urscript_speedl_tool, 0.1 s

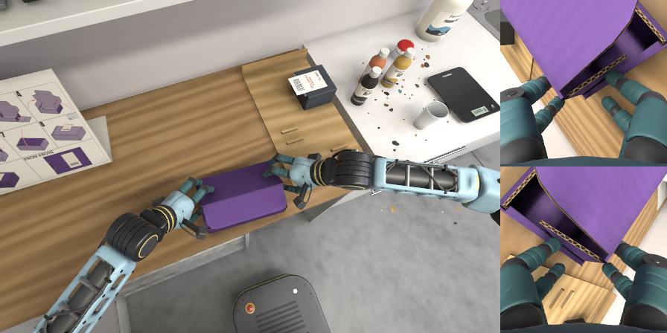R 79 618 235, -59 76 25, -70 -65 30, 50, tips 19 -33 131, 19 34 131, -19 32 131, -19 -32 131. L -127 619 173, 35 76 55, -41 65 -64, 51, tips 18 33 131, 19 -34 131, -19 -33 131, -19 32 131. Base. Camera 1638, 1 92 39, 100 -1 0

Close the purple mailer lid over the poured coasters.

speedl(in_tool([0.000, 0.000, 0.000, 0.00, 0.00, 0.00]), a=5) # right
rq_move(149) # right
set_thumb([0.000, 0.000, 0.000]) # right
set_index([0.000, 0.000, 0.000]) # right
set_middle([0.000, 0.000, 0.000]) # right
set_ring([0.000, 0.000, 0.000]) # right
speedl(in_tool([0.000, 0.000, 0.000, 0.00, 0.00, 0.00]), a=5) # left
rq_move(148) # left
set_thumb([0.000, 0.000, 0.000]) # left
set_index([0.000, 0.015, 0.001]) # left
set_middle([0.000, 0.000, 0.000]) # left
set_ring([0.000, 0.000, 0.000]) # left
set_base([0.000, 0.000, 0.00])
